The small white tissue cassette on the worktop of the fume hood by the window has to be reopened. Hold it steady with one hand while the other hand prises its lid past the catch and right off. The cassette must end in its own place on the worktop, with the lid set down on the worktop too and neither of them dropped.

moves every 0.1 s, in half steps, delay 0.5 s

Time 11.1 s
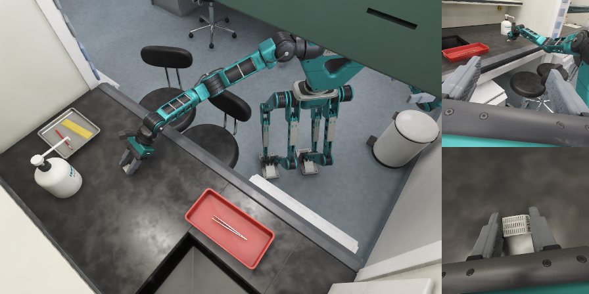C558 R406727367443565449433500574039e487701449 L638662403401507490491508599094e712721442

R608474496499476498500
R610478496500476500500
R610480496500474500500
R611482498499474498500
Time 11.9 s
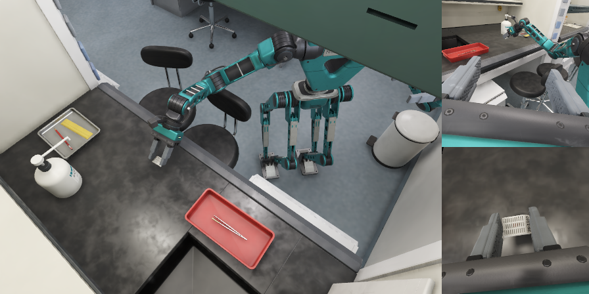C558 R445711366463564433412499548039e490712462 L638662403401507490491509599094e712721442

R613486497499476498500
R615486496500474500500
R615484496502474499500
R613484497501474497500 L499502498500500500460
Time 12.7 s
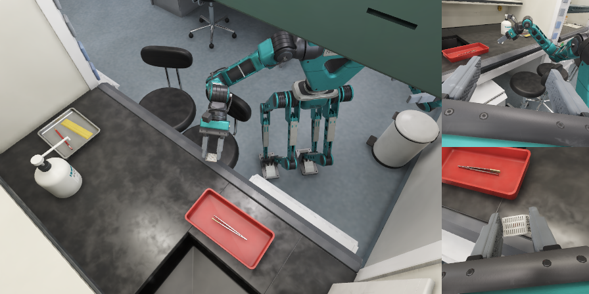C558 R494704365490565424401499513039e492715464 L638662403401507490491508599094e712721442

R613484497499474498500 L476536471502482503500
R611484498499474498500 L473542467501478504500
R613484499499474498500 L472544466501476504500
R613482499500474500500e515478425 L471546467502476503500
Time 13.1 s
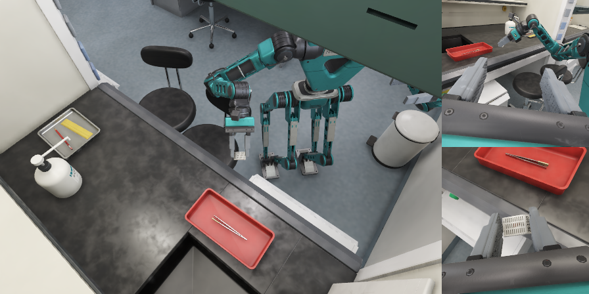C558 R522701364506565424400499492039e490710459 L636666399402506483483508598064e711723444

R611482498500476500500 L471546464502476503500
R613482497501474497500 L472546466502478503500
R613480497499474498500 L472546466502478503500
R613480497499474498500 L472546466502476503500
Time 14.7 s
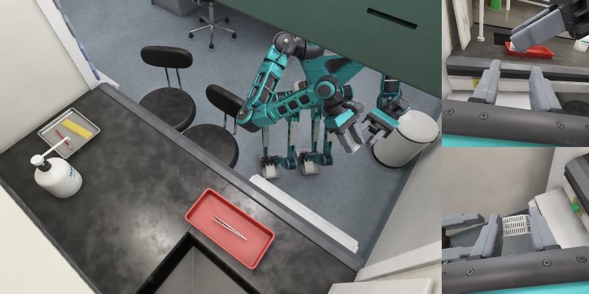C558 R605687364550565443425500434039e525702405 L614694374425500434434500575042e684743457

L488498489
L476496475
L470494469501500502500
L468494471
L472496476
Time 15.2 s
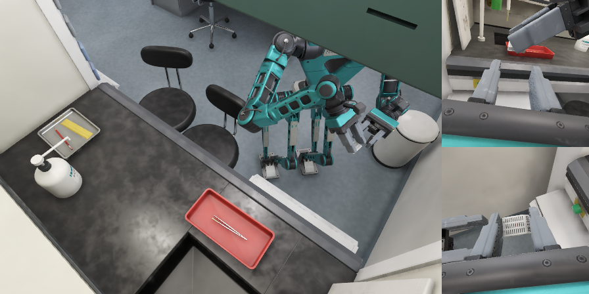C558 R605687364550565442425500434039e525702405 L614694375425500434434500575042e684743457

L479496480
L486498486
L489500491
hold
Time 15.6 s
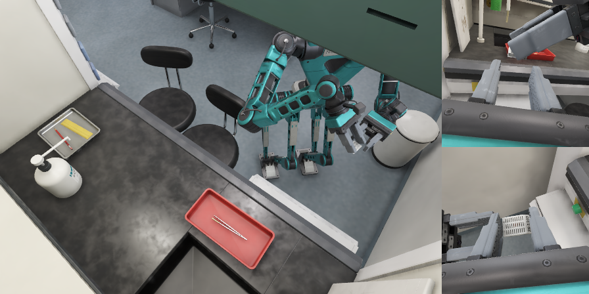C558 R605687364550565442425500434039e525702405 L609693369425500434434499575042e678742451

hold
L502500499500502500460
L500500500502502499460
L500500500500500500460
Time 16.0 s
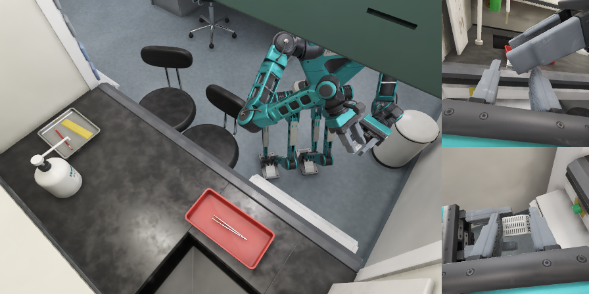C558 R605687364550565442425500434039e525702405 L604693365425500434434499575042e675741448

L500500500501500502460
hold
L502500499500500500500
L500500500
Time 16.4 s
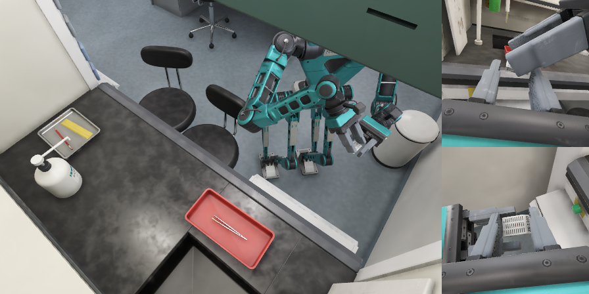C558 R605687364550565442425500434039e525702405 L604693365425500434434499575042e675741448

hold
hold
R500500500500500500510
hold
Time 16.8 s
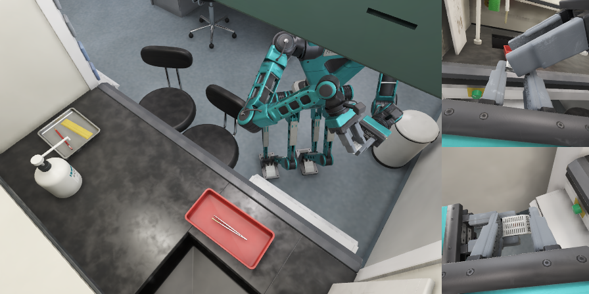C558 R605687364550564442425500434039e525702405 L604692365425500434434499575027e675741448

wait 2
R500494500500502500500 L500500500500502500500
R499486498500508500500 L500500500500508500500
R500484500500504500500 L500500500500516500500
R500486500500490500500 L500500500500524500500
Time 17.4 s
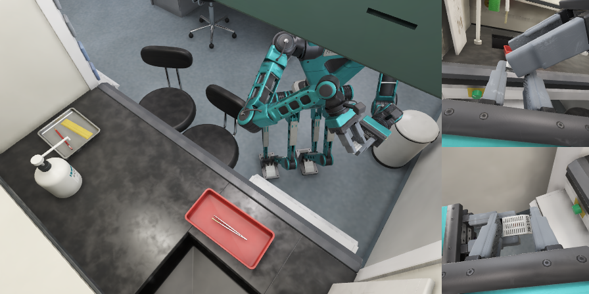C558 R605687364550564442425500434049e525702405 L604693365425500434434499575027e675741448

R500490500500476500500 L500500500499526498500
R500492500500468500500 L500500500499526498500
R501494502500464500500e491508508 L500498500500524500500
R501494502502462499500 L500500500500520500500
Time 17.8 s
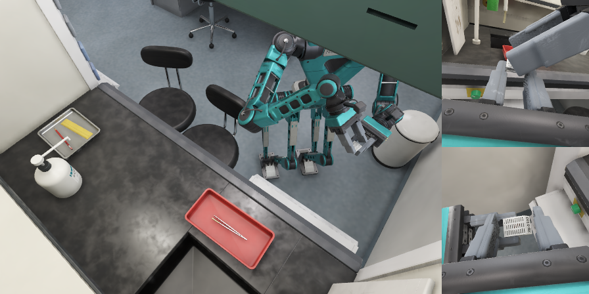C558 R605685364549564441423500436049e526701404 L604693365421500439439498579027e679740446

R501496504502462499500 L500500500500520500500
R499496503499464498500 L500498500500520500500
R498496501499464498497 L501498502498518501500
R498498501500464500500 L499498503498518501500
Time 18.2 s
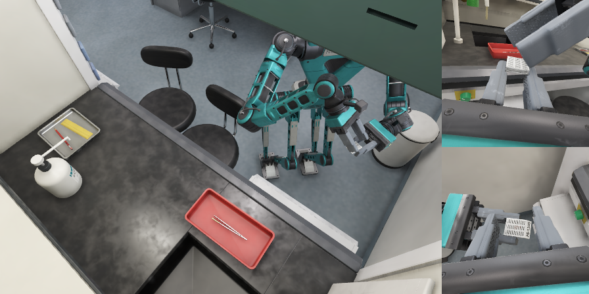C558 R605683364560565453439500421049e523701405 L604692365410500456456499590027e686734440

R498502501500462500500 L498500501500520500500
R499504503500462500497 L499500498500522500500
R498506504500466500500 L499502498500522500500
R498506504500468500497 L500500500500522500500
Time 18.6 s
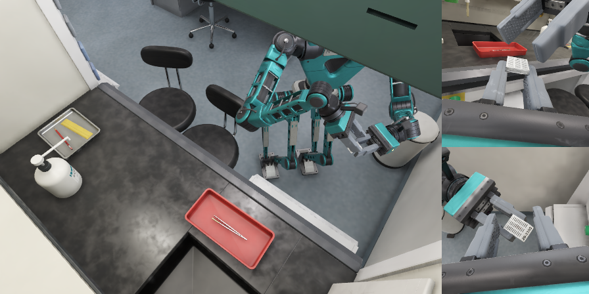C558 R605682364571564470460500408049e523701405 L604692365405500468468499595027e687731436

R498508504500478500500 L501500502500522500500
R499510503 L500500500500522500500
R500512500498502501500 L500498500499516498500
R499512498498506501500 L500500500499510498500
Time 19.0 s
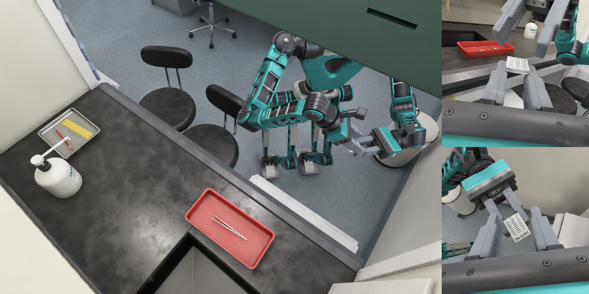C558 R605683365576564491488500401043e525700404 L603692365401499483483500599027e685728432

R500510500501506502500
R500506500500502500497 L498500501500502500500
R500502500500500500500
hold
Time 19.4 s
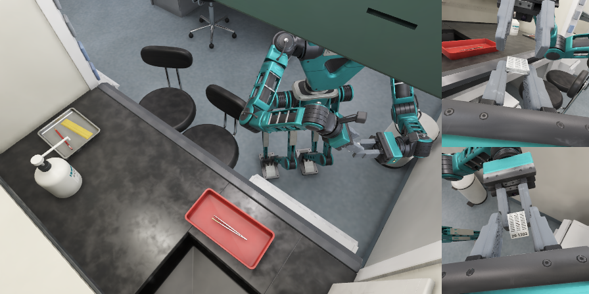C558 R604685365577564501501500400040e526701404 L604692365400499499499500600027e683724427

hold
hold
hold
hold
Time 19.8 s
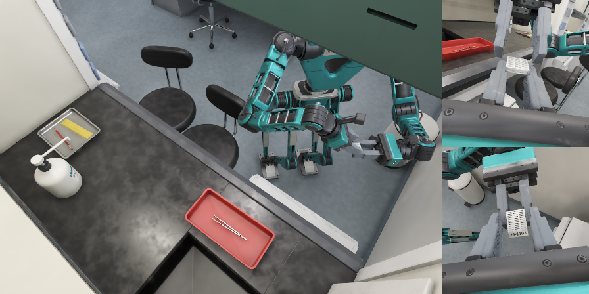C558 R604686365577564498498500400040e525702405 L603692365400500503503500600027e683723426

R500500500498500501500
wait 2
R500502500500500500497
hold
R500500500
hold
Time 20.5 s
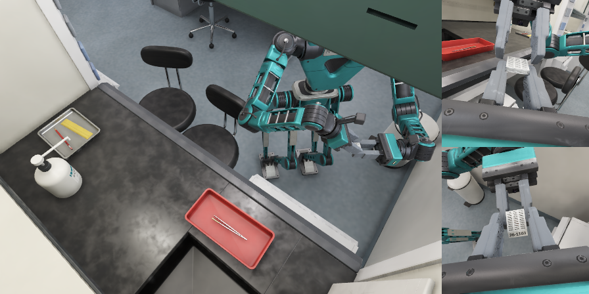C558 R604686365576565498498499400037e525702404 L603692365400500503503500600027e683723426

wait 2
R500500500500500500497
hold
R500500500500500500497
hold
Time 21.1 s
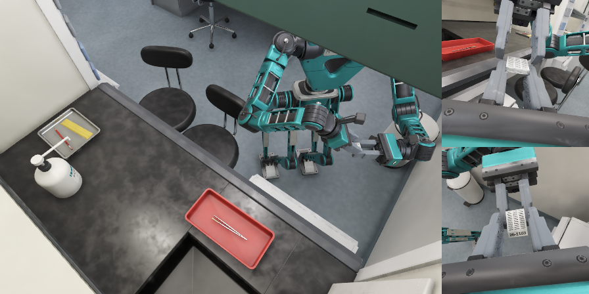C558 R604687365576565498498499400034e525702405 L603692365400500503503500600027e683723426

R500500500500500500497
hold
R500500500500500500497
R500500500500500500497
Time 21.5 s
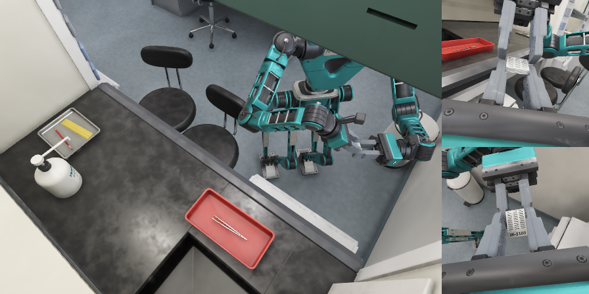C558 R604687365576565498498499400028e525702405 L603692365400500502502500600027e683723426

R500500500500500500497
hold
R500500500500500500497
hold
R500496500
R500492500
R500488500
R500486500
R500484500
R500480500e508496494
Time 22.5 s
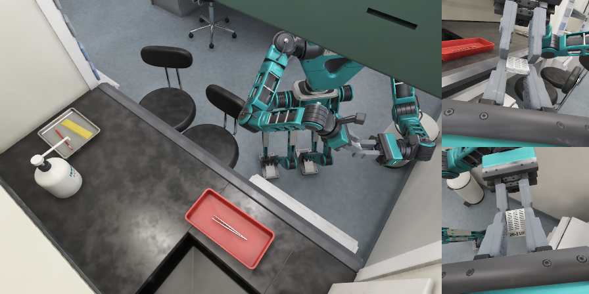C558 R604686365576565498498500400027e525702404 L603692365400500502502500600027e683723426

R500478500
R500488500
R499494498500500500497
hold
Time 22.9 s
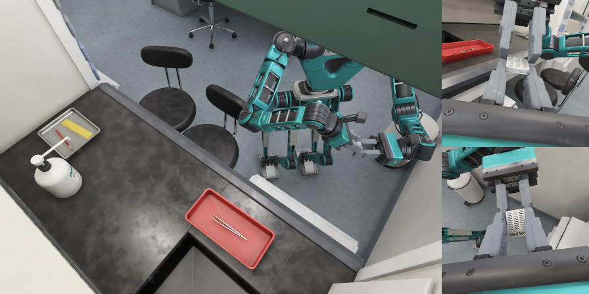C558 R605684365576565498498499400028e525700404 L603692365400499502502500600027e682723426

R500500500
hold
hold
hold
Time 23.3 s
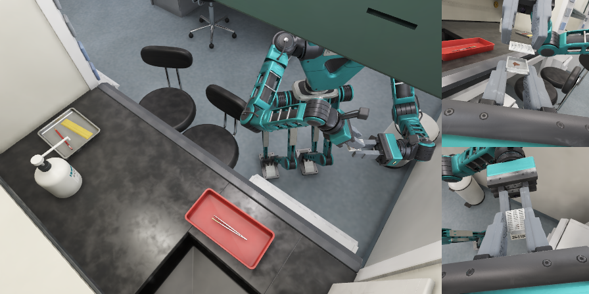C558 R604681365576565498498499400028e527699403 L603692365400500503503500600027e683723426

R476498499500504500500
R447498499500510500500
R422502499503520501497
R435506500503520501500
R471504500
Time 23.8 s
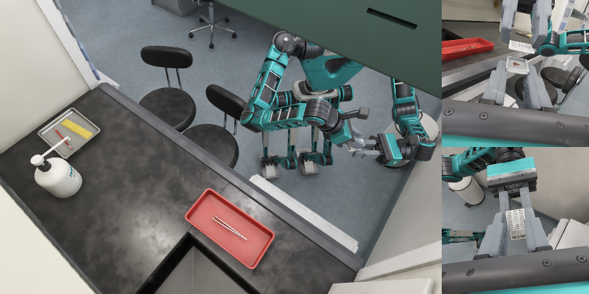C558 R604681365576565498498499400028e527699403 L603692365400500502502500600027e683723426

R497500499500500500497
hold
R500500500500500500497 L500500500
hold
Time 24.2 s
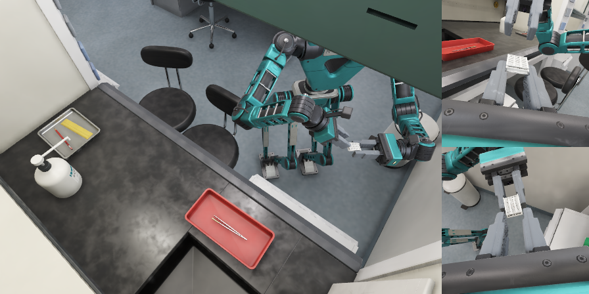C558 R591681365576565489486500401021e517700408 L603692365400500502502500600027e683723426

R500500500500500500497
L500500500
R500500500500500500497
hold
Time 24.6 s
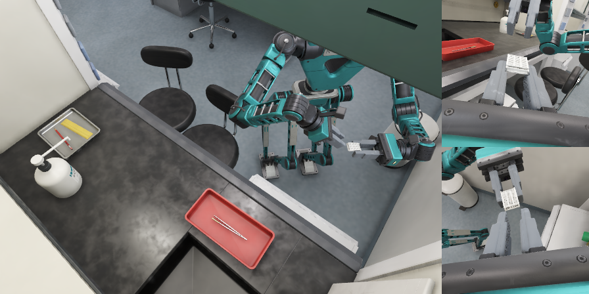C558 R590681365576565489486500401015e516700409 L603692365400500503503500600027e683723426

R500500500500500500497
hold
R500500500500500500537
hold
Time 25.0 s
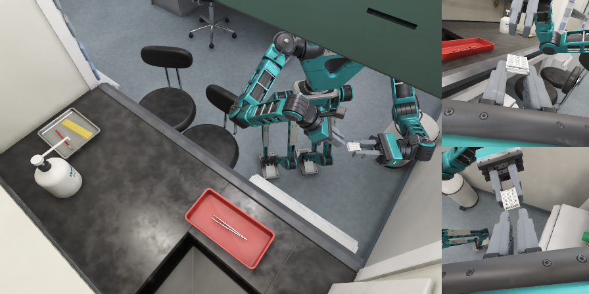C558 R590681365576565489486500401009e516700409 L603692365400500502502500600027e683723426

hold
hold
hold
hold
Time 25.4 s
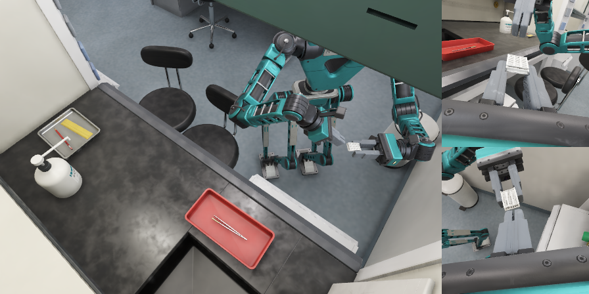C558 R590681365576565489486500401006e516700409 L603692365400500503503500600027e683723426

hold
hold
R506500501
R522504500500496500500
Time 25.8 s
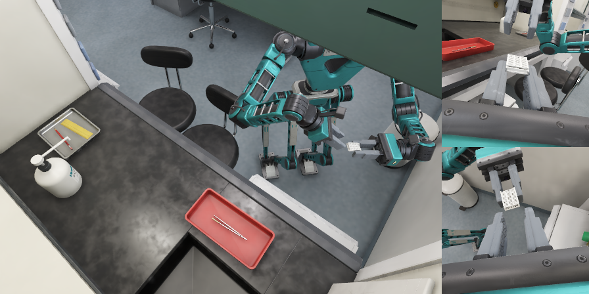C558 R590681365576565489486500401037e516700409 L603692365400500503503500600027e683723426

R539506501500492500500
R546506501500490500500
R546504501499490498500
R536508500499492498500
R524516501500492500500
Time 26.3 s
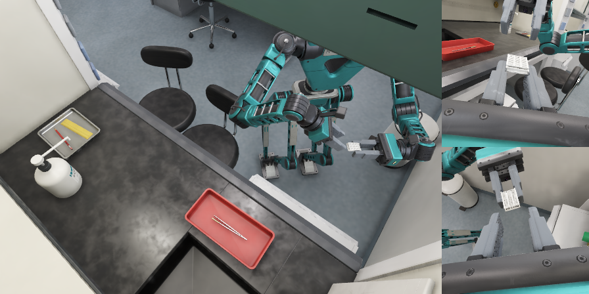C558 R592682365576565490487500401038e517700408 L603692365400500503503500600027e683723426

R513518501
R504514499500498500500
hold
hold
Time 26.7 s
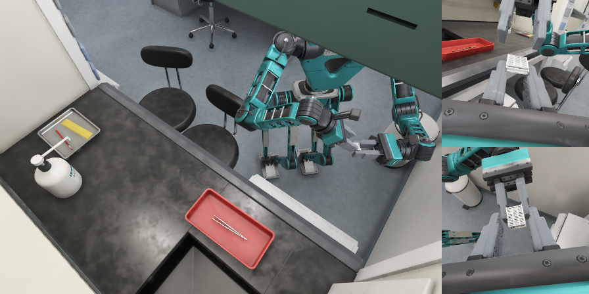C558 R602683365577564495494500400038e524700405 L603692365400500503503500600027e683723426

R498502501
R498504501
hold
hold
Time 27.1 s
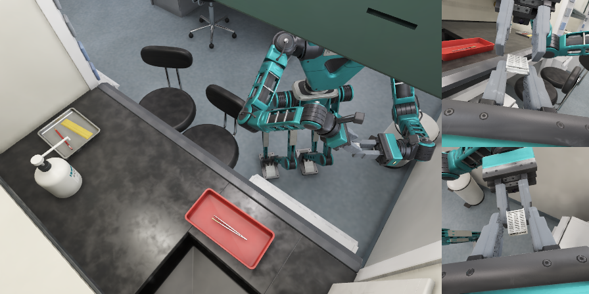C558 R604686365577564498497500400038e525702405 L603692365400500503503500600027e683723426

R500500500500500500497
hold
R500500500500500500497
R500500500500500500497
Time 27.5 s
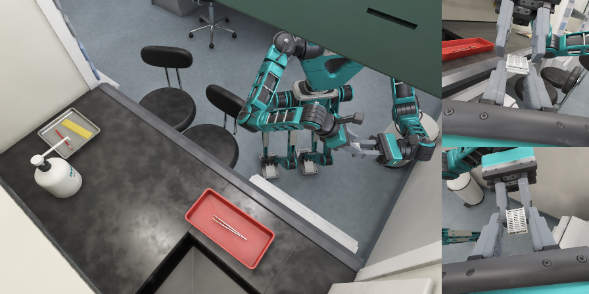C558 R603686365577564497496500400038e524702405 L603692365400500503503500600027e683723426

R500500500500500500497
R500500500500500500497
R500500500500500500497
R500500500500500500497
R500500500500500500497
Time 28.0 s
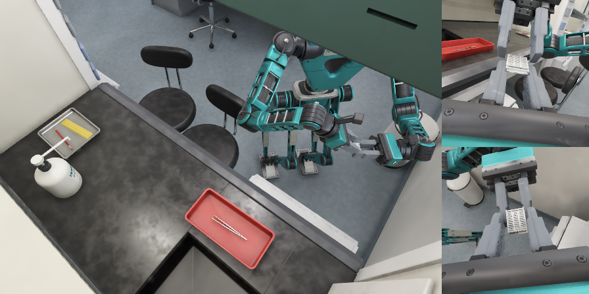C558 R603686365577564497496500400032e524702405 L603692365400500503503500600027e683723426

hold
R500500500500500500497
hold
R500500500500500500497
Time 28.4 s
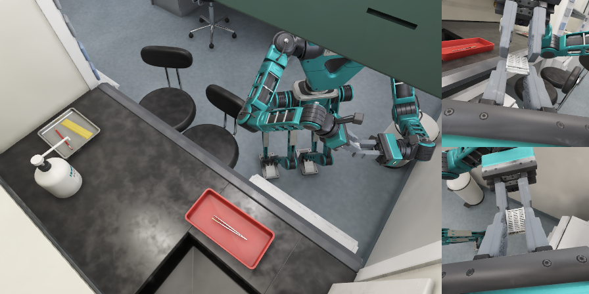C558 R603686365577564497496500400028e524702405 L603692365400500503503500600027e683723426

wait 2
R500496500
R500492500
R500486500
R500482500
R500478500
R500474500
R498488501
R500498500500498500497
R500502500500500500497
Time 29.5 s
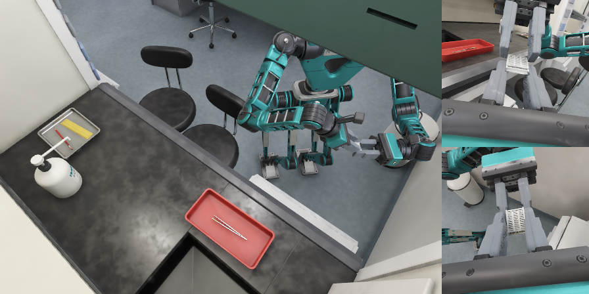C558 R603685365576565498496500400028e525701404 L603691365400498502502501600027e682723426

R500502500500500500500
R500500500500500500497
R500500500
hold
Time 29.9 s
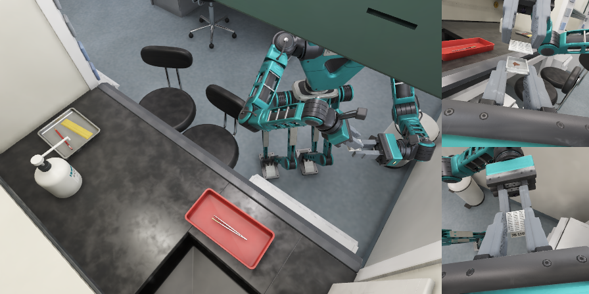C558 R603681365577564497497500400027e525699403 L603692365400500502502500600027e683723426

hold
R476498499500504500500
R448498498500508500500
R422502499500518500500
R407508497501528502500e436514548
